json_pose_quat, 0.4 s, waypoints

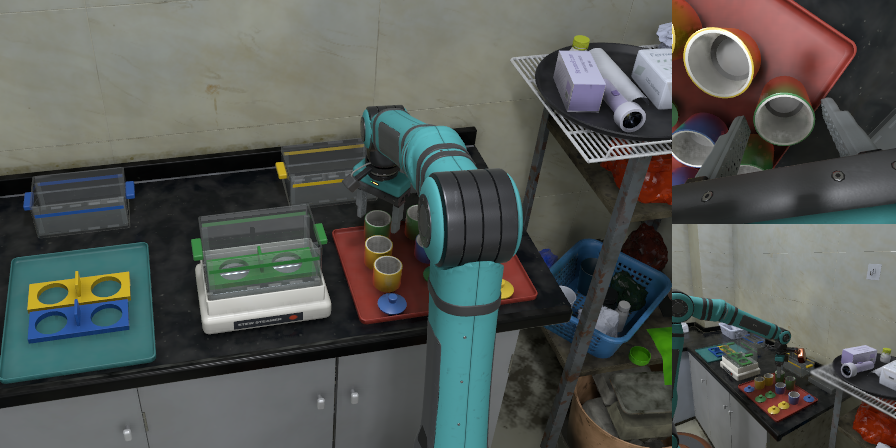R 665 199 796, 0 0 -100, 43 90 0, 73. Base. Camera -653 77 1893, 75 12 -65, 18 -98 2
{"arm": {"position": [0.665, 0.199, 0.796], "rotation": [0.001, -0.219, -0.976, -0.001], "gripper": 0.073}, "base": [0.000, 0.000, 0.000]}

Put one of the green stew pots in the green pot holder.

{"arm": {"position": [0.664, 0.200, 0.784], "rotation": [0.000, -0.219, -0.976, -0.001]}}
